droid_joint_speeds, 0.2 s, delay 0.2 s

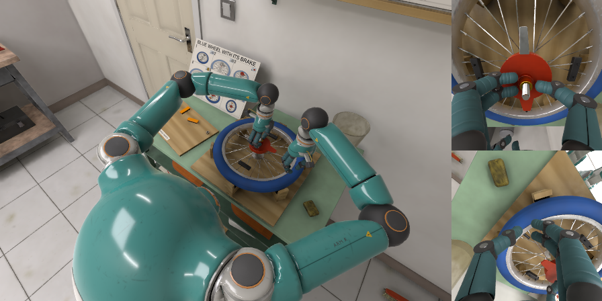R joints 101 55 -60 100 -85 100 108, 490 -124 156, -1 0 -100, -77 64 1, 13, tips 0 -16 146, 12 15 147, -12 14 147. L joints 110 44 -74 88 -83 91 68, 521 50 138, 0 -1 -100, 100 0 0, 25, tips 0 21 129, 12 -21 131, -12 -20 130. Torso joints 431. Base. Camera -11 -248 820, 46 42 -78, 68 -74 0

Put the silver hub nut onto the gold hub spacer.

[0.00, -0.01, 0.00, -0.01, 0.00, 0.00, 0.00, 0.90, 0.000, 0.000, 0.000, 0.000, 0.000, 0.000, 0.000, 0.000, 0.000, 0.32, 0.13, 0.14, -0.11, 0.27, 0.33, 0.54, 0.81, 0.000, 0.000, 0.000, 0.000, 0.000, 0.000, 0.000, 0.000, 0.000, 0.000, 0.000, 0.000, 0.00]
